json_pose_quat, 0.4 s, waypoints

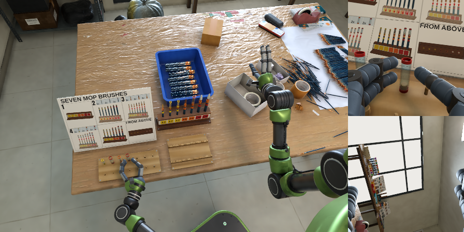R 598 -461 1160, 88 -41 26, -23 11 97, 126, tips 0 -75 146, 12 74 147, -12 74 147. L 629 212 822, 96 -27 1, -27 -96 0, 22, tips 0 20 145, 12 -19 147, -12 -19 147. Base. Camera 195 296 1912, 41 -32 -85, -57 -82 3
{"right": {"position": [0.598, -0.461, 1.160], "rotation": [0.669, 0.513, 0.328, 0.427], "gripper": 0.126, "thumb": [0.000, -0.075, 0.146], "index": [0.012, 0.074, 0.147], "middle": [-0.012, 0.074, 0.147]}, "left": {"position": [0.629, 0.212, 0.822], "rotation": [0.096, 0.698, -0.096, 0.704], "gripper": 0.022, "thumb": [0.000, 0.020, 0.145], "index": [0.012, -0.019, 0.147], "middle": [-0.012, -0.019, 0.147]}, "base": [0.000, 0.000, 0.000]}

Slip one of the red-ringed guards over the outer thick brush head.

{"left": {"position": [0.653, 0.205, 0.803], "rotation": [0.095, 0.699, -0.096, 0.702], "thumb": [0.000, 0.020, 0.146], "index": [0.012, -0.018, 0.147]}}
